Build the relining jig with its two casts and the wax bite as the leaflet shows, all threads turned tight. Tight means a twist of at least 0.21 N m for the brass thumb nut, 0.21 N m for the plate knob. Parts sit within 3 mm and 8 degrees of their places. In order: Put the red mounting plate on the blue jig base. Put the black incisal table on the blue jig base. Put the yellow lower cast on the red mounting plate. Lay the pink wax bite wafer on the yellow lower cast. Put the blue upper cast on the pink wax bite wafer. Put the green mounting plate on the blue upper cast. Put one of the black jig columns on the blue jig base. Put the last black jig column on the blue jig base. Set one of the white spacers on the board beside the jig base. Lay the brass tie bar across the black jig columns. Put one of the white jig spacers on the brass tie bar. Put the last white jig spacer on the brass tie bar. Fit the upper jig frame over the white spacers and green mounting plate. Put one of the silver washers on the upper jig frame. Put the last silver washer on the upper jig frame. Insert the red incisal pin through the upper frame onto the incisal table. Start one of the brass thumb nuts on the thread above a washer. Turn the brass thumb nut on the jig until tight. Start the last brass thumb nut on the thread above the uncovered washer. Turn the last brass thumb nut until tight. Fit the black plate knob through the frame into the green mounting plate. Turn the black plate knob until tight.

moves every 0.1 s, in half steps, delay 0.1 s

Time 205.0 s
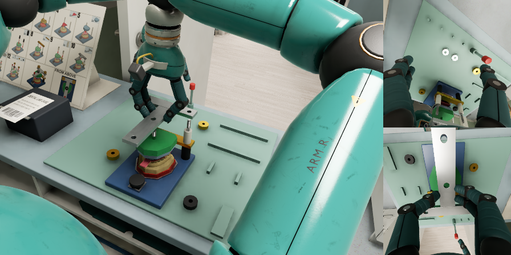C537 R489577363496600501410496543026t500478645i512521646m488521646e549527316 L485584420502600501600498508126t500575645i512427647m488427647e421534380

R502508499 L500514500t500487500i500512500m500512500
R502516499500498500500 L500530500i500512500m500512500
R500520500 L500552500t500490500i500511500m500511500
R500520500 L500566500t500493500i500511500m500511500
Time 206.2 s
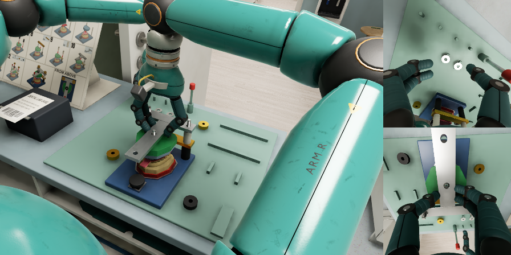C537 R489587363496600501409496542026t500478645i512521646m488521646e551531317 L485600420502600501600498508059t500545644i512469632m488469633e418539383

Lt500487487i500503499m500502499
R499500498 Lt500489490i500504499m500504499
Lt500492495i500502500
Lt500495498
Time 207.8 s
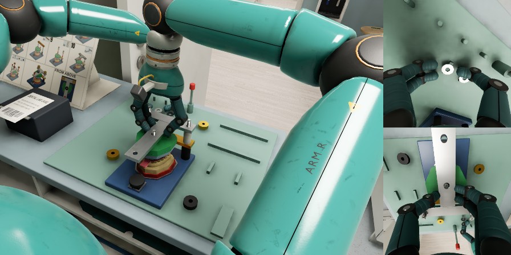C537 R489587363496600501409496542026t500478645i512521646m488521646e551530317 L484613419502600501600498508031t500525630i512476630m488477630e417544385

hold
Rt500522491i500482493m500482493 Lt500497500i500502500m500502500
R500500500t500509497i500492498m500492498 Lt500495500i500505500m500505500
Rt500499500i500501500m500501500 L500502500t500495500
Rt500498500i500502500m500502500 Lt500496500i500505500m500505500
Rt500498500i500503500m500503500 Li500505500m500505500
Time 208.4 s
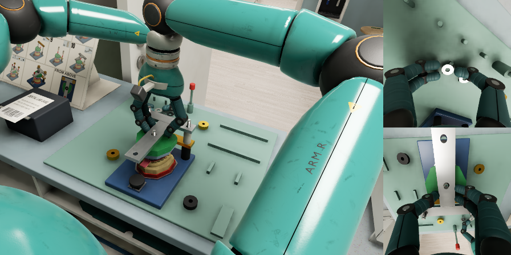C537 R489587363496600501409496542029t500476645i512523647m488523647e551531317 L484614419502600501600498508022t500520630i512481630m488481630e417544386

Rt500497500i500504500m500504500 Lt500498500i500505500m500505500
Rt500492500i500508500m500508500 Lt500497500i500505500m500505500
Ri500507500m500507500 Lt500496500i500505500m500505500
Lt500496500i500505500m500499500
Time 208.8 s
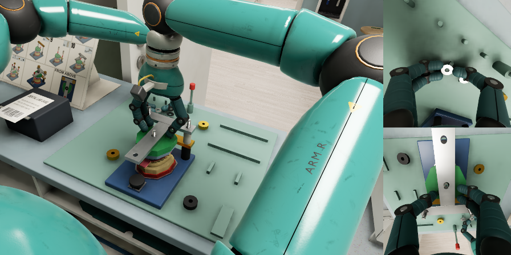C537 R489587363496600501409496542041t500471645i512529647m488528647e551531317 L484614419502600501600498508014t500517630i512486631m488486631e417544386

Lt500496500i500505500
Rt500499500m500501500 Lt500500499i500501499m500502499
Lt500498497i500502498m500504498
Lt500499498i500501498
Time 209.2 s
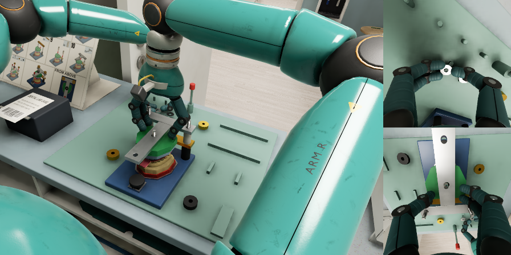C537 R489587363496600501409496542047t500468645i512532647m488532647e551531317 L484614419502600501600498508012t500515630i512489631m488485631e417544386

Li500501499m500504499
hold
Lm500503499
hold
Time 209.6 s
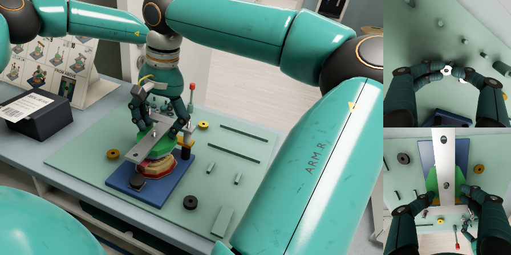C537 R489587363496600501409496542047t500467645i512532647m488532647e551531317 L484614419502600501600498508011t500515629i512489630m488486631e417544386

R502488499
R504474500502496499500 Lm500504498
R527462502502476499500
R555460502502450499500
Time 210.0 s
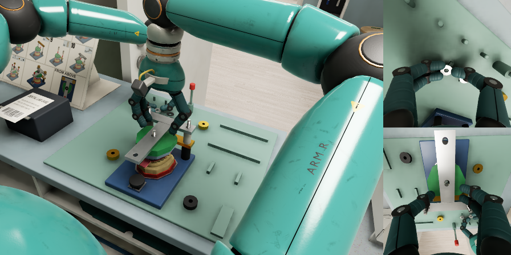C537 R490583363496600501408496539047t500467645i512532647m488532647e551530316 L484614419502600501600498508011t500515629i512489630m488486631e417544386

R580468500501428497500e543514472 Lt500499500m500503499
R595478500501412497500e548520470
R600490502501406497500e549528472
R602496502500404496500e547534472
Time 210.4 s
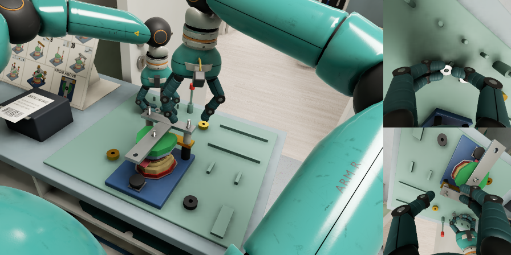C537 R507576363496600501401496484047t500467645i512532647m488532647e559533311 L484614419502600501600498508011t500515629i512489630m488486631e417544386

R602500502500402496500e542530470 Lm500503499
R602500502501402497500 L500500500t500498499i500502499
R600502502501404497500
R598504501498406496500
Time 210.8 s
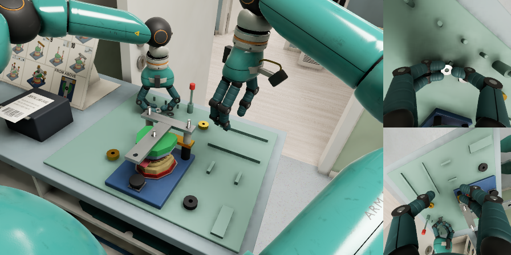C537 R529576363497600500436498423047t500467645i512532647m488532647e569539304 L484614419502600501600498508011t500516629i512489630m488487630e417544386

R578502501498424496500 L500496500i500501500
R554502500499446498500e513508484 L500492500
R526500500501470497500 L500486500
R509500501 L500482500
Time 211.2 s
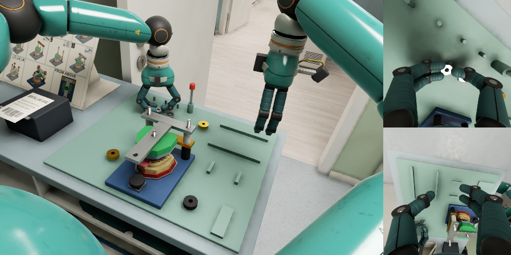C537 R544577364499600499480499402047t500467645i512532647m488532647e573544300 L484612419502600501600498508010t500516629i512489630m488487630e417543385

L498478496
L499474492
L499458472
L498440451
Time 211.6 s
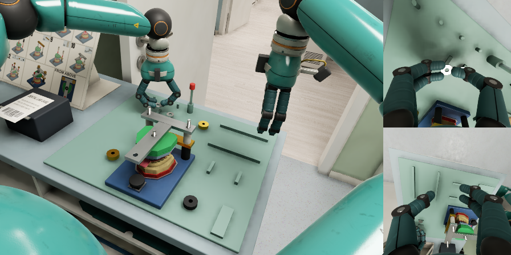C537 R545577364500600500482500402047t500467645i512532647m488532647e574544300 L484607418502600501600498508010t500516629i512489630m488487630e417541385

L497432434
L498430425
L498432421e481450473
L497438417e482452473
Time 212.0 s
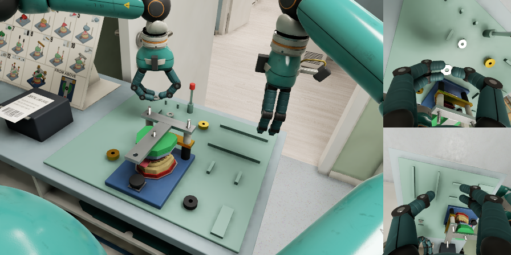C537 R545577364500600500482500402047t500467645i512532647m488532647e574544300 L484593403502600501600498508010t500516629i512489630m488487630e412532381

L495448413e485458474
L496456411
L496474426
L498490447e494500502
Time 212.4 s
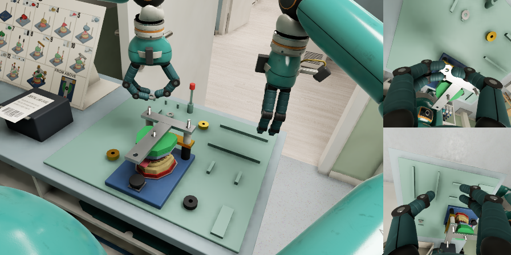C537 R545577364500600500482500402047t500467645i512532647m488532647e574544300 L483582385502600501600498508010t500516629i512489630m488487630e408523375

L499500472e499510509
Le502508506
hold
hold
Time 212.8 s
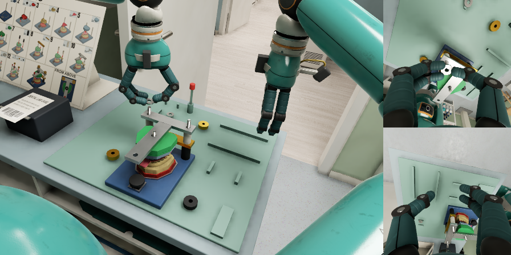C537 R545577364500600500482500402047t500467645i512532647m488532647e574544300 L483582380502600501600498508010t500516629i512489630m488487630e407523375

hold
hold
L500508500
L500516500
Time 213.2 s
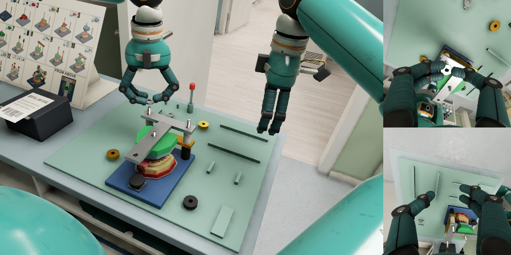C537 R545577364500600500482500402047t500467645i512532647m488532647e574544300 L483582380502600501600498508010t500516629i512489630m488487630e407523376

L500518500
L500518500
L500518500
L500518500
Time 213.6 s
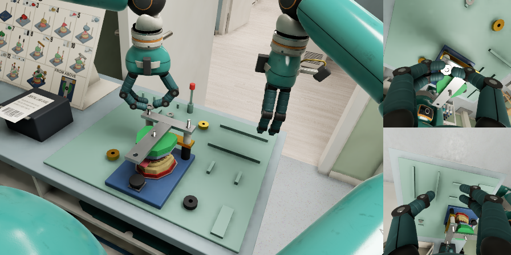C537 R545577364500600500482500402047t500467645i512532647m488532647e574544300 L483586379502600501600498508010t500516629i512489630m488487630e407524376

L500518500
L498516501
hold
L501502502
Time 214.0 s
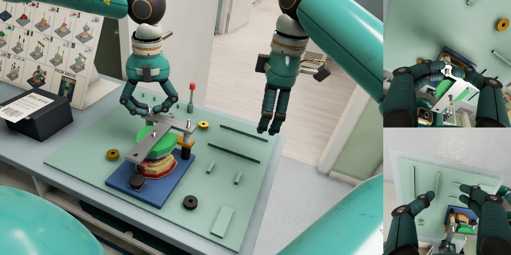C537 R545577364500600500482500402047t500467645i512532647m488532647e574544300 L483589380502600501600498508010t500516629i512489630m488487630e407526377

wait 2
Rt500504500i500496500m500496500 L500502500t500499500m500501500
Rt500512500i500488500m500488500
Rt500512500i500488500m500488500 Lt500501500i500499500m500499500
Rt500502500i500498500m500498500 Lt500502500i500498500m500498500
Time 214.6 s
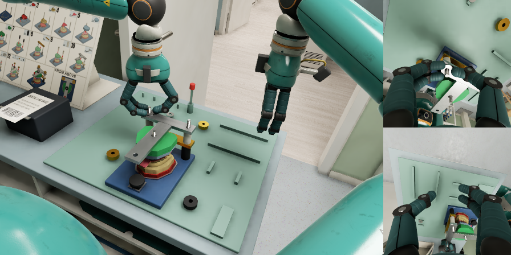C537 R545577364500600500482500402038t500472645i512528647m488528647e574544300 L483589380502600501600498508011t500516630i512489630m488487631e407526378

Rt500505499i500495499m500495499 Lt500504500i500496500m500496500
Rt500501500i500499500m500499500 L500498500t500505500i500495500m500495500
Rt500505499i500496499m500496499 L500484500t500507500i500490500m500491500
Rt500505499i500496499m500496499 L501468502502498499500i500491500
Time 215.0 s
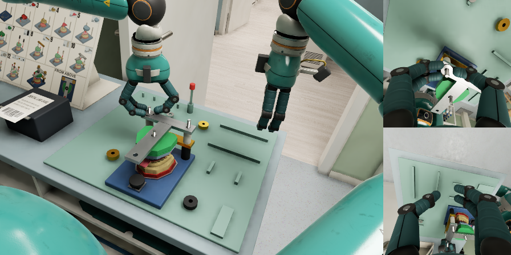C537 R545577364500600500482500402024t500479645i512521646m488521646e574544300 L483589380502600501600498508018t500519630i512486630m488484631e407526378

Rt500501500i500499500m500499500 L503456507501484502500
Rt500502500i500498500m500498500 L507456517500466500500
Rt500499500i500501500m500501500 L512472534500440500500e518482486
Rt500503499i500498499m500498499 L516490550498418501500e525486488
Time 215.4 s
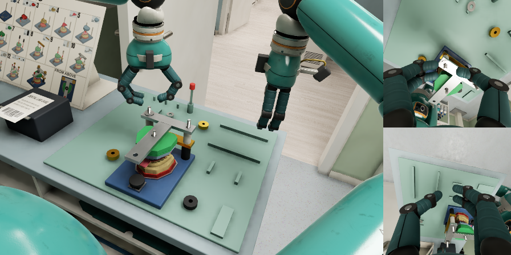C537 R545577364500600500482500402019t500482645i512518646m488518646e574544300 L483581381502600502598498520031t500524629i512477630m488477631e408523376

Rt500499501i500500501m500500501 L518506555498406501500
Ri500500501m500500501 L517518558500402500500
Rt500498501 L517526558502402499500
L517530558502400499500
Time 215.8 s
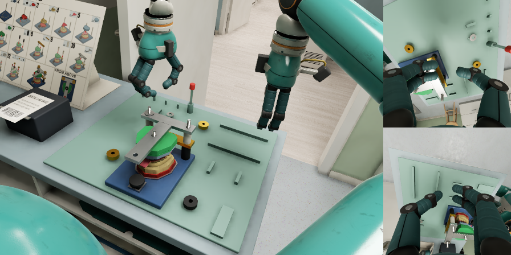C537 R545577364500600500482500402019t500482645i512518647m488518647e574544300 L487581393501600501565499576031t500525630i512477630m488476631e414522374

L519538557502402499500
L519544557502402499500e545518499
L519550557502402499500e545522499
L517552553502408499500
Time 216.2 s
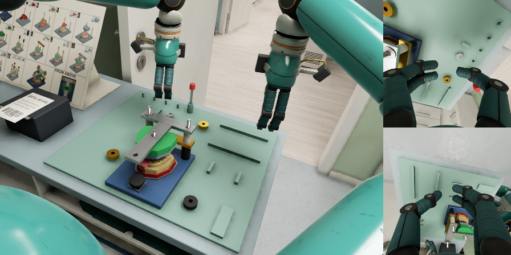C537 R545577364500600500482500402020t500481645i512518647m488518647e574544300 L491589405499600502497498600031t500525630i512477630m488476631e423526374

L513546542502428499500
L508536529502452499500
L503518514502476499500
hold
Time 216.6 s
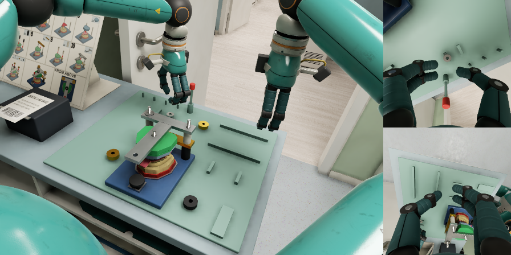C537 R545577364500600500482500402020t500481645i512518647m488518647e574544300 L493599415498600503446497584031t500525630i512477630m488476631e430532376

hold
L499530498499500498500
L499558498
L497562499
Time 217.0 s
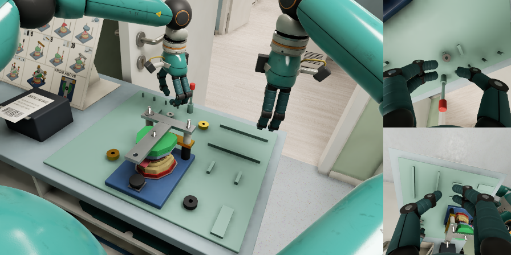C537 R545577364500600500482500402020t500481645i512518647m488518647e574544300 L494602415499600503443497582031t500525630i512477630m488476631e430533376

L500546500
L500532500
L500520500
hold
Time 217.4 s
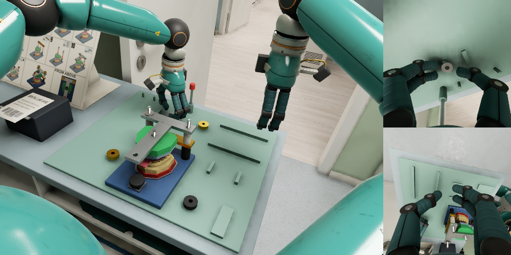C537 R545577364500600500482500402020t500481645i512518647m488518647e574544300 L493612415499600503443497582031t500525630i512477630m488476631e430537378

hold
hold
Lt500494500i500504500m500504500
L500502500i500505500m500505500
Lt500495500i500505500m500505500
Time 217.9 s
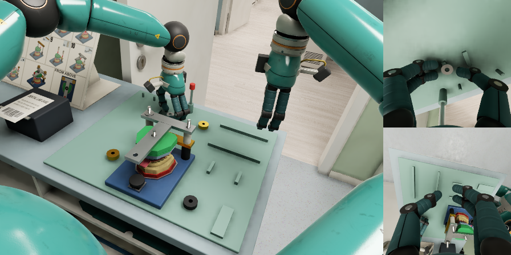C537 R545577364500600500482500402020t500481645i512518647m488518647e574544300 L493614415499600503443497582029t500523630i512477630m488477631e430537378

Lt500497500i500505500m500505500
Li500505500m500505500
Lt500498500i500505500m500505500
Lt500497500i500502500m500505500
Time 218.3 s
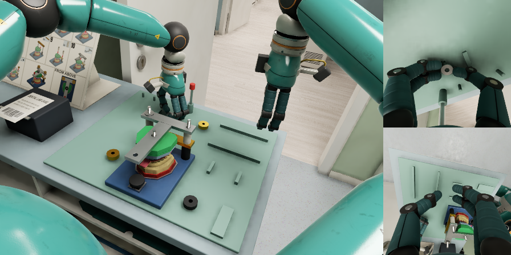C537 R545577364500600500482500402020t500481645i512518647m488518647e574544300 L493614415499600503443497582017t500518630i512484631m488483631e430537379

Lt500496500i500499500m500505500
Lt500496500i500499500m500505500
Lt500500499i500502499m500501499
Lt500499497i500504498m500502498
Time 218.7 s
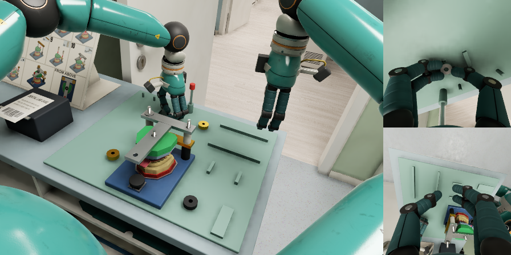C537 R545577364500600500482500402020t500481645i512518647m488518647e574544300 L493614415499600503443497582012t500515630i512484631m488488631e430537378

Lt500499498
Lt500498499i500505499m500502499
Lt500499500i500503499m500501500
hold
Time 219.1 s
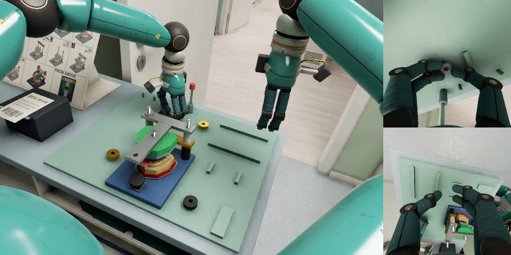C537 R545577364500600500482500402020t500481645i512518647m488518647e574544300 L493614415499600503443497582011t500515628i512485631m488489630e430537378

Li500504499
Lt500498499m500502499
hold
Li500504498
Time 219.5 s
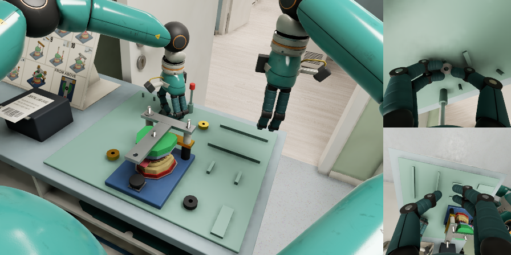C537 R545577364500600500482500402020t500481645i512518647m488518647e574544300 L493614415499600503443497582011t500515629i512485631m488489630e431537378

hold
Lt500498500
hold
hold
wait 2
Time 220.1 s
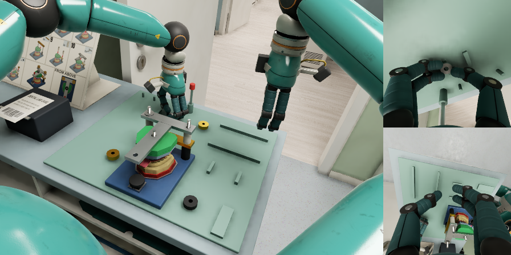C537 R545577364500600500482500402020t500481645i512518647m488518647e574544300 L493614415499600503443497582011t500515629i512485631m488489630e430537378

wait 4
L498496501
L498490501
L500482500
L501478497t500499499m500501500
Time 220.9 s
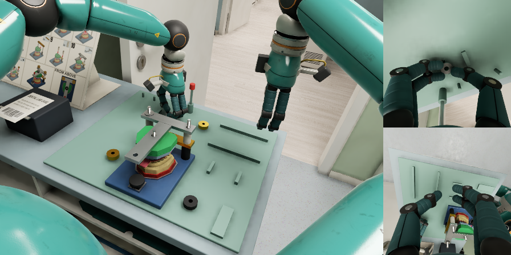C537 R545577364500600500482500402020t500481645i512518647m488518647e574544300 L493612415499600503443497582010t500515630i512486630m488489630e430537378

L503470490500502500500
L507458480500506500500t500498499
L512440456500514500500i500502500
L517428435500520500500
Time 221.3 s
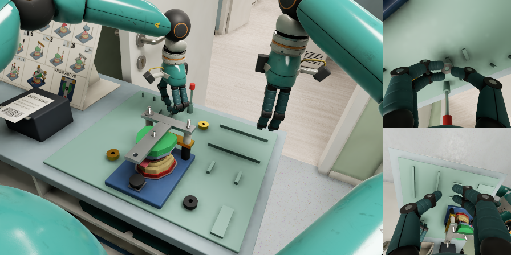C537 R545577364500600500482500402020t500481645i512518647m488518647e574544300 L494605412499600503446497584010t500515630i512487630m488490630e430533377

L520424421501526502500
L521430414501528502500e497464476
L523438409498530501500e498468475
L524446406498530501500e502470473
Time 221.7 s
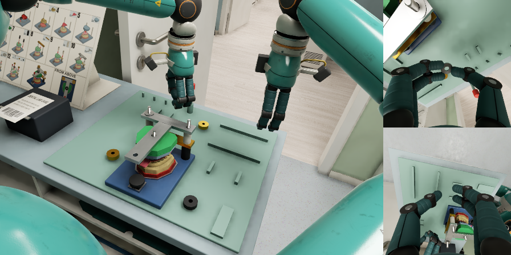C537 R545577364500600500482500402020t500481645i512518647m488518647e574544300 L498589394499600504463496593010t500515630i512487631m488489630e428524371

L527458401498532501500e507484484
L527470401500534500500e510502498
L520490421500526500500e511506500
L513502447498518501500
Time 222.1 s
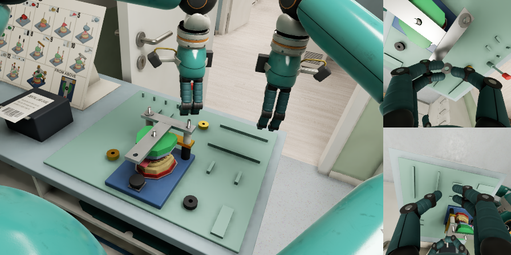C537 R545577364500600500482500402020t500481645i512518647m488518647e574544300 L504581374500600504486496599010t500515630i512487631m488489630e429520368

L507502474
hold
hold
L500502500
hold
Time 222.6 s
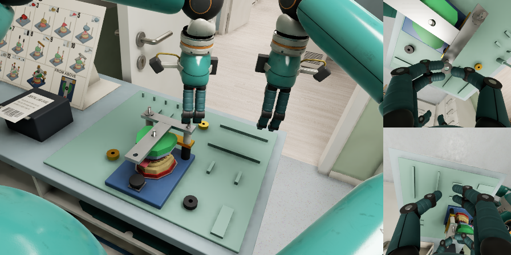C537 R545577364500600500482500402020t500481645i512518647m488518647e574544300 L505581369500600503491497600010t500515630i512487631m488489630e431521367

L501508502
L503514503498500501500
L503518501
L501520502
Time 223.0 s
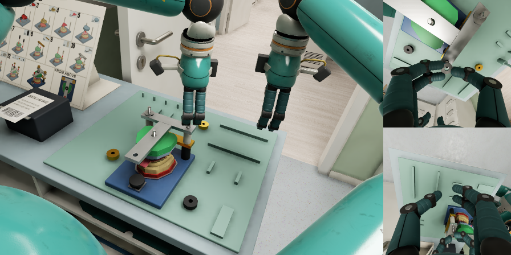C537 R545577364500600500482500402020t500481645i512518647m488518647e574544300 L505583369500600502491498600010t500515630i512487631m488489630e431521367

L500520500
L500518500
L500518500
L500516500
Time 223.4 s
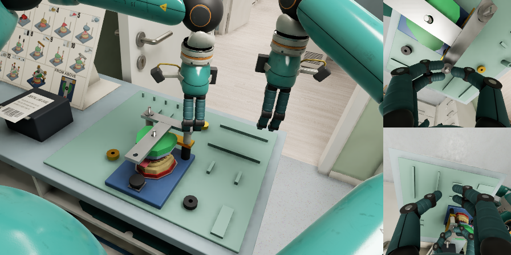C537 R545577364500600500482500402020t500481645i512518647m488518647e574544300 L506587369499600502491498600010t500515630i512487631m488489630e432523369

L500510500
hold
hold
Li500501500
